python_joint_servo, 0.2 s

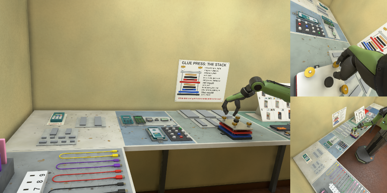R joints -15 22 120 -72 27, 401 -284 121, -1 -9 -100, 96 -28 2, 28, tips 15 25 124, 21 68 125, 4 68 125, -13 69 122. Torso joints 825. Base. Camera 536 1051 478, 28 -93 -23, -95 -30 7
arm.servo_j([-0.256, 0.377, 2.100, -1.250, 0.464])
arm.gripper.move(0.028)
arm.move_thumb(0.015, 0.025, 0.124)
arm.move_index(0.021, 0.068, 0.125)
arm.move_middle(0.004, 0.068, 0.125)
arm.move_ring(-0.013, 0.069, 0.122)
torso.move(0.825)
base.move(0.000, 0.000, 0.000)

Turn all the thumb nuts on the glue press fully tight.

arm.servo_j([-0.216, 0.362, 2.062, -1.253, 0.652])
arm.move_thumb(0.015, 0.024, 0.125)
arm.move_middle(0.004, 0.069, 0.125)
arm.move_ring(-0.013, 0.069, 0.121)
